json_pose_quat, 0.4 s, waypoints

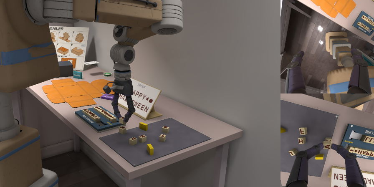R 288 -307 66, 0 0 -100, 32 95 0, 16, tips 0 -17 145, 0 16 146. L 282 202 368, 0 0 -100, 0 -100 0, 126, tips 0 75 146, 0 -74 147. Base. Camera -636 -821 515, 85 41 -32, 44 -90 1
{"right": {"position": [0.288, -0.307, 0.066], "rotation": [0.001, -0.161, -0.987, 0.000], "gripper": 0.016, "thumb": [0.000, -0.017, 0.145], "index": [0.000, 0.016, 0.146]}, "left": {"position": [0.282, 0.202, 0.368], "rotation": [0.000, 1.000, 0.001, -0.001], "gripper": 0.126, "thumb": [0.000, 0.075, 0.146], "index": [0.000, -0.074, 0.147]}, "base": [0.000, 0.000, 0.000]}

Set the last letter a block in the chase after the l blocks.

{"right": {"position": [0.298, -0.241, 0.065], "rotation": [0.002, 0.234, -0.972, 0.001], "gripper": 0.001, "thumb": [0.000, 0.007, 0.133], "index": [0.000, -0.020, 0.126]}, "left": {"rotation": [0.001, 1.000, 0.001, 0.000]}, "base": [0.000, 0.000, 0.001]}
